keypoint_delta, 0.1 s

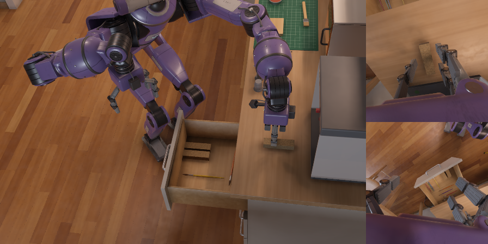R -296 1132 1021, 0 100 0, 82 0 57, 128. L 183 1307 970, 0 100 1, 18 -1 98, 56. Camera 2124, -9 77 63, 99 11 0

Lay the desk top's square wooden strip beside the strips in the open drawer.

R500500500 L501516499
